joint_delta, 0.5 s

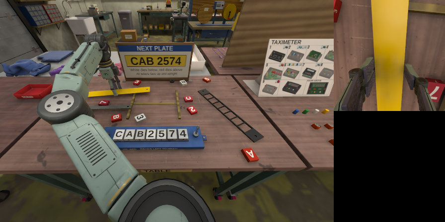R joints -55 104 86 52 -101 -102 86, 807 297 30, 0 -4 -100, -100 -9 0, 53. Torso joints 548. Base. Head 0 45. Camera 238 0 420, 71 0 -71, 0 -100 0

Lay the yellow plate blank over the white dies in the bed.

R435562434621448442421489 B500500500
